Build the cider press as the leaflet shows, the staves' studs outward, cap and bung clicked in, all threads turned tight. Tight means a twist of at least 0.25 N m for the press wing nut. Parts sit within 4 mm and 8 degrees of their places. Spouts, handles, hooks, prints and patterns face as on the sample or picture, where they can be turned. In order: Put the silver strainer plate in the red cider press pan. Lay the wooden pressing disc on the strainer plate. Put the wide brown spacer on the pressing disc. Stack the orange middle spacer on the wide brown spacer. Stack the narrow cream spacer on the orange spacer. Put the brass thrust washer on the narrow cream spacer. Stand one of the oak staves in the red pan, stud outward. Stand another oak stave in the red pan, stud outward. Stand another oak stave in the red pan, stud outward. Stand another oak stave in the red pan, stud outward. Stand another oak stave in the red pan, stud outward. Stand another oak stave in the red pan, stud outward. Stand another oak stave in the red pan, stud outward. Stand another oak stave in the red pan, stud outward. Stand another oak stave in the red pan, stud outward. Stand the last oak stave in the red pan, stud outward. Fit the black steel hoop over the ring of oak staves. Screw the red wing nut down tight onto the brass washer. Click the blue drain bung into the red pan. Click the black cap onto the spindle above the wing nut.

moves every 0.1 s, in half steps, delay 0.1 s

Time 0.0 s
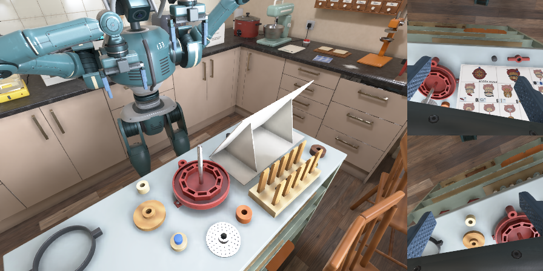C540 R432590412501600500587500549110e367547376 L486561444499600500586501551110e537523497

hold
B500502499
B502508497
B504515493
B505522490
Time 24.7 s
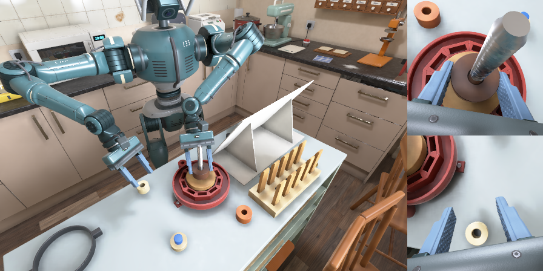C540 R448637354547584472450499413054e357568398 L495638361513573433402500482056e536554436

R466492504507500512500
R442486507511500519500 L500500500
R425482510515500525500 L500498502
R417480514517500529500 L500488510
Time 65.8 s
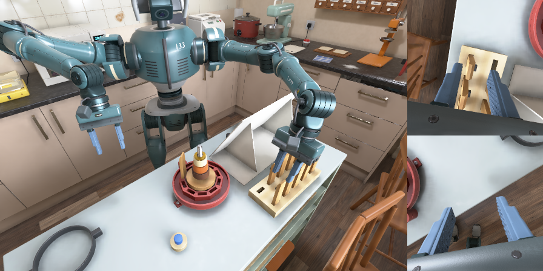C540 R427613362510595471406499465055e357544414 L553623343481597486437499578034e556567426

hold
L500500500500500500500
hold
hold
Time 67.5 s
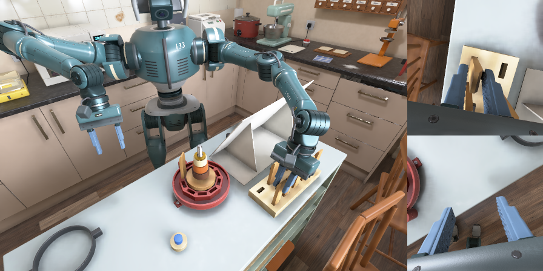C540 R427613362510595471406499465055e357544414 L554635343481597486438500578011e556573425

hold
L500496500
L500482500
L500464498
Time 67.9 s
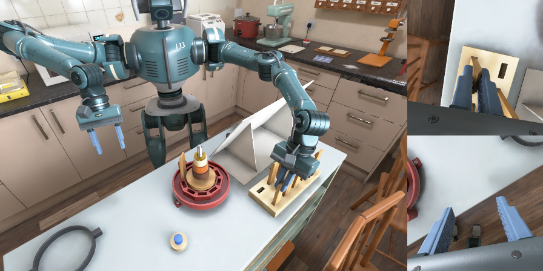C540 R427613362510595471406499465055e357544414 L554635343481597486438500578009e556573425

L494452494500496500500
L483448487500490500500
L461444476500476500500
L437444469500464500500
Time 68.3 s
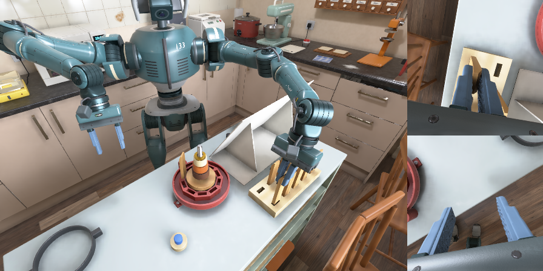C540 R427613362510595471406499465055e357544414 L551624341482597485433499574009e552568423

L413448470500454498500
L397456477500448500500
L386468492500446500500e468452496
L384480506500446502500e468450498
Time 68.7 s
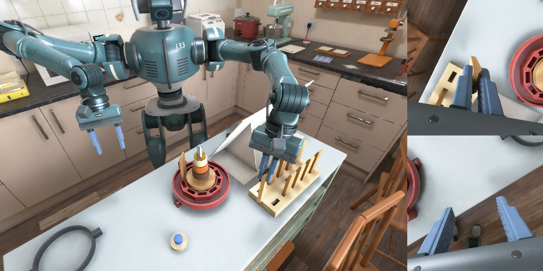C540 R427613362510595471406499465055e357544414 L532614335489597479412500547009e545559421

L381492516500446502500e464458496
L381500522500448502500
L382504530500448500500
L388508540500448500500
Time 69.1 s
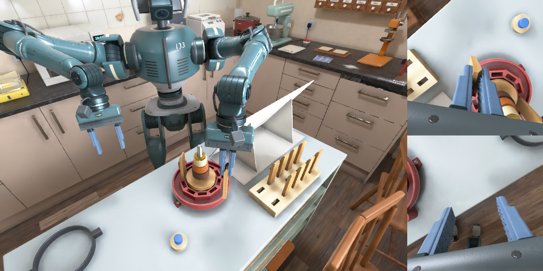C540 R427613362510595471406499465055e357544414 L506612339497597476400500510009e535551420

L397514551500448502500
L411520562500450502500
L435524561500458502500
L457528552500468502500
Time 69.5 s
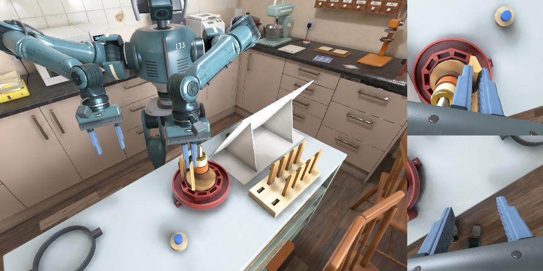C540 R427613362510595471406499465055e357544414 L487615348505597476403500477009e528545421

L478530533502480500500
L491530516502492500500
L498520504
hold
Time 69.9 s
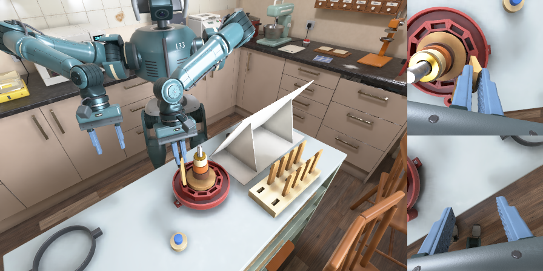C540 R427613362510595471406499465055e357544414 L480622356509597477408500462009e524544421

hold
hold
L500508500500498500500
L500514502
L500520502
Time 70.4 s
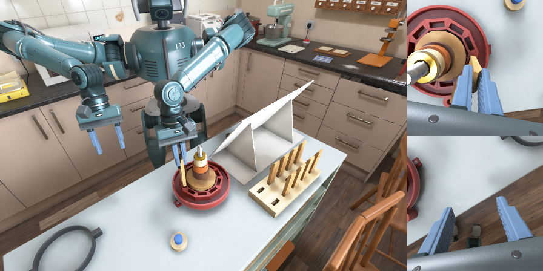C540 R427613362510595471406499465055e357544414 L481623356509597478408499461009e524545420

L500524500e496504498
L500524500
L500522500
hold
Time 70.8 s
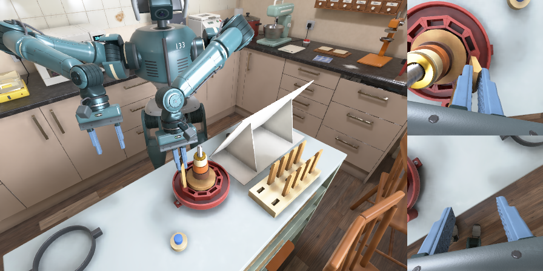C540 R427613362510595471406499465055e357544414 L480628356509597477408499461009e523546419

L500504500
hold
hold
L500502500500500500512
hold
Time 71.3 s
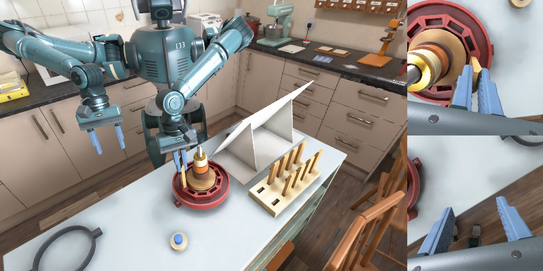C540 R427613362510595471406499465055e357544414 L480629357509597477408499461010e523546419

hold
hold
L500490504
L498470508
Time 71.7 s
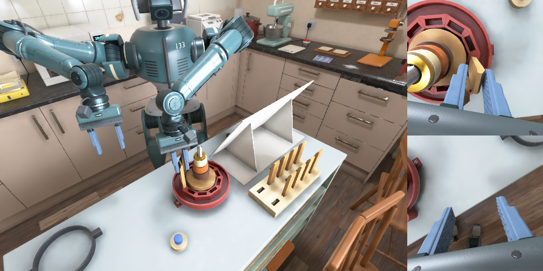C540 R427613362510595471406499465055e357544414 L480629357509597477408499461021e524546419

L502452504500504502513
L510442495502510502500
L531438478504522500500
L556434461506536500500
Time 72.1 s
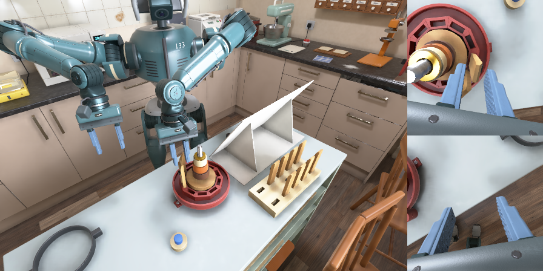C540 R427613362510595471406499465055e357544414 L482619356507597478406499466034e527542422

L584442458510546502500
L608454465512554501500
L623470478510556499500
L631484492510556499500
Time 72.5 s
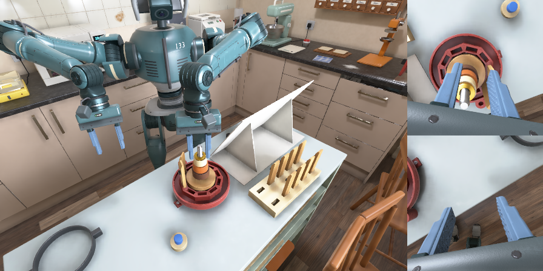C540 R427613362510595471406499465055e357544414 L502607348499599484400500501034e540547423

L634496503510554499500
L634506509508554496500
L629520520508556494500e551520523
L622536534508558492500e553520527
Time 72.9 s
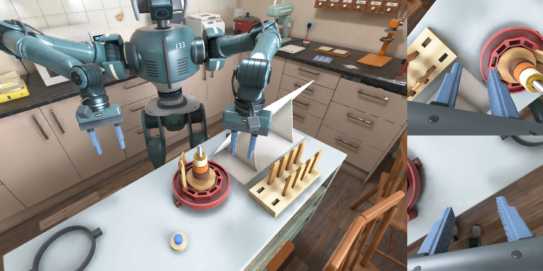C540 R427613362510595471406499465055e357544414 L531607349496600492408499540034e552552428

L606552543508556492500e556524533
L586564550508550492500e554524533
L560558545504538494500
L536544534502526496500
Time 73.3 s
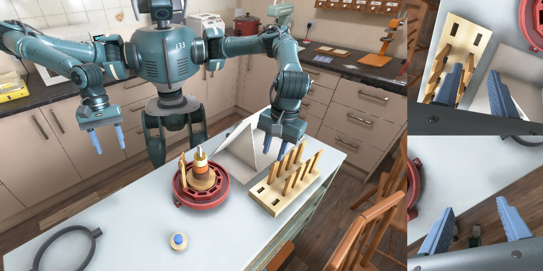C540 R427613362510595471406499465055e357544414 L550617358499600499428500569034e561556433

L517526519502516498500
L506510506
hold
hold
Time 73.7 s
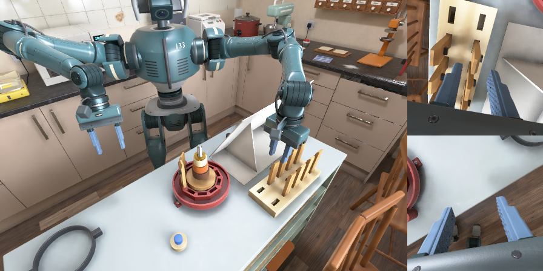C540 R427613362510595471406499465055e357544414 L555623363500600500438500579034e566558436

hold
L500500500
hold
hold
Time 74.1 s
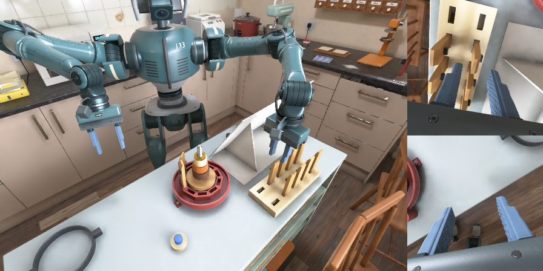C540 R427613362510595471406499465055e357544414 L555623363500600500438500578034e566558436

L500502500500500500488
L500518500
L500534500
L500544500
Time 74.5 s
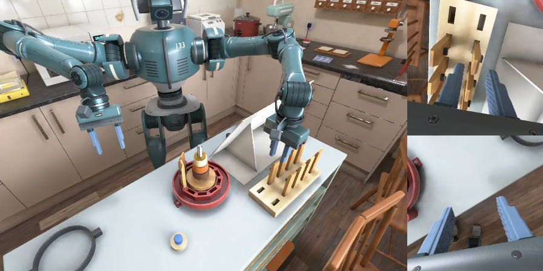C540 R427613362510595471406499465055e357544414 L555626363500600500438500578022e566560436

L500546500
L500538500
L500528500
L500516500
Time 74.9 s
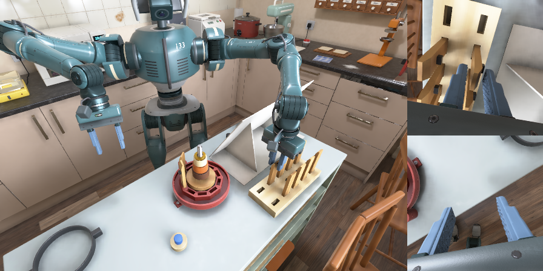C540 R427613362510595471406499465055e357544414 L555634363500600500438500578022e566563435

hold
hold
hold
L500498500500500500478
hold
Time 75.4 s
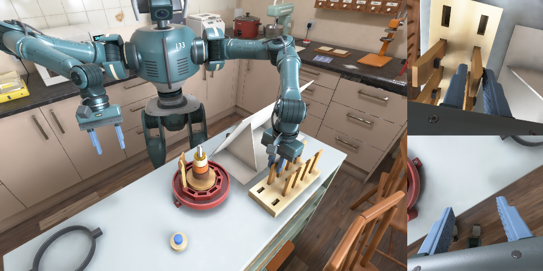C540 R427613362510595471406499465055e357544414 L555636363500600500438500578022e566564435

hold
hold
hold
hold
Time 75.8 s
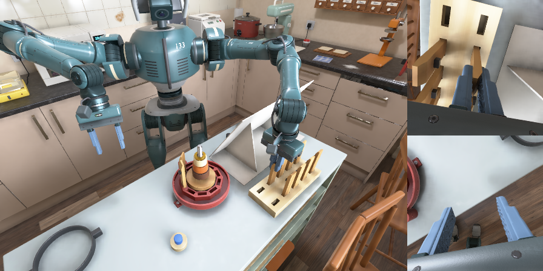C540 R427613362510595471406499465055e357544414 L555636363500600501438500578009e566564435

L500490500
L500470500
L496448500
L490430501
L480410503
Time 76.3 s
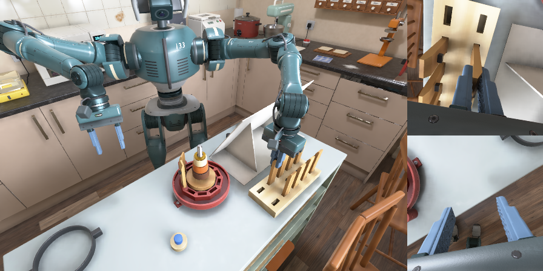C540 R427613362510595471406499465055e357544414 L555628363500600500438500578009e566559436

L472390505e484446505
L464376506500498500500
L462374506
L462374506
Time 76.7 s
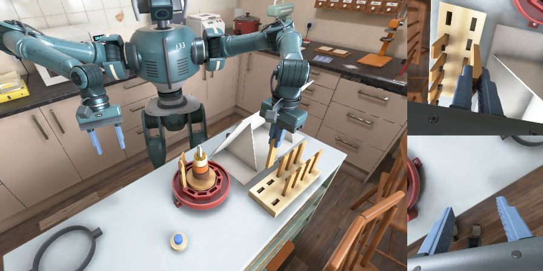C540 R427613362510595471406499465055e357544414 L548604364500600500437500578009e562548438

L462374506502500500500
L460374506
L456378508
L441386511500498500500e438450493
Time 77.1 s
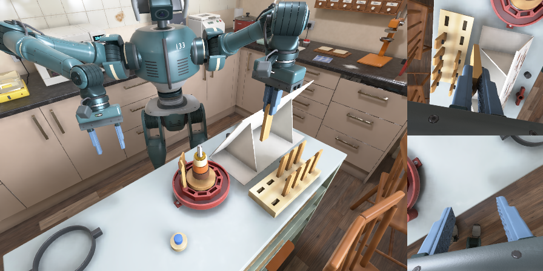C540 R427613362510595471406499465055e357544414 L540576365500600500437500578009e553538436

L423400512e432452493
L403432515
L387472518
L387520518
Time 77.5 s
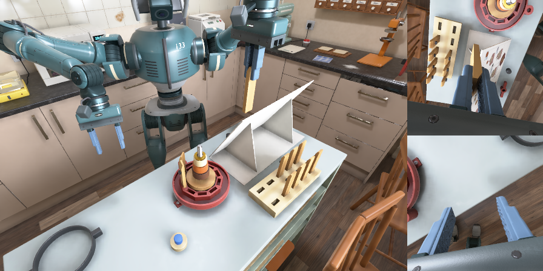C540 R427613362510595471406499465055e357544414 L521558368500600500436500577009e540530435

L399562517
L417594514502498502500
L435614511e513522489
L450624507
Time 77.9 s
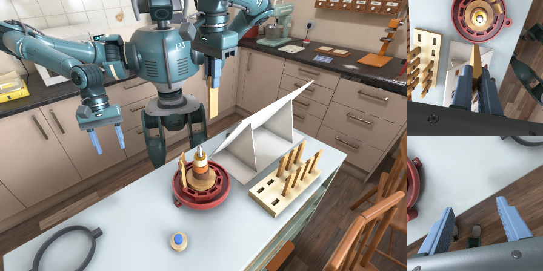C540 R427613362510595471406499465055e357544414 L501572372500600501436499577009e541532433

L456626508
L458626508
L458626508
L462618506500498500500e487536473
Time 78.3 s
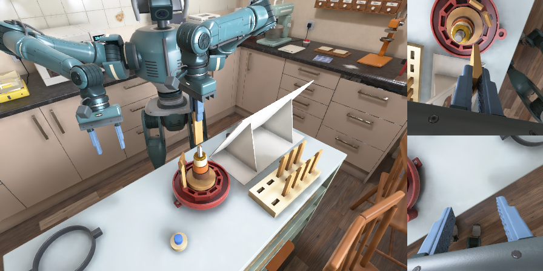C540 R427613362510595471406499465055e357544414 L491599373500600501436499577009e541541427

L466604504e483532475
L476580503
L488558503
L498534502
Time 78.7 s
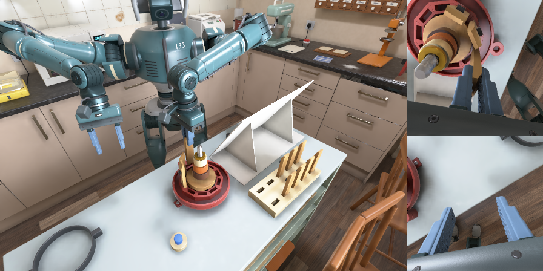C540 R427613362510595471406499465055e357544414 L485620374500600501435499576009e538547423

hold
L500500500
hold
hold
L500506500
